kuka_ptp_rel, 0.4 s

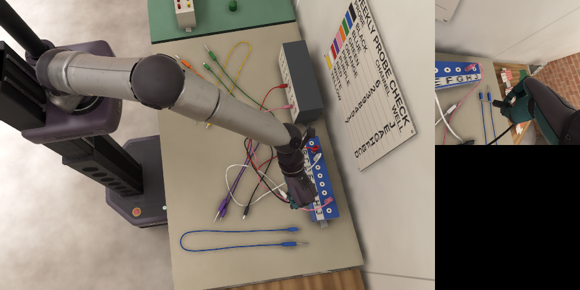R joints 32 63 14 68 108 -43 -109, 615 -359 216, -26 -19 -95, 60 -80 0, 1, tips 15 35 124, 16 58 126, 7 45 63, -10 43 56, -22 42 51. Torso joints 930. Base. Camera 422 -490 1168, 0 33 -94, 99 -14 -5

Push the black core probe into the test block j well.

PTP_REL {A1 -2.14, A2 2.79, A3 -2.80, A4 -2.26, A5 -13.37, A6 10.34, A7 -12.57}
GRIP(0.0)
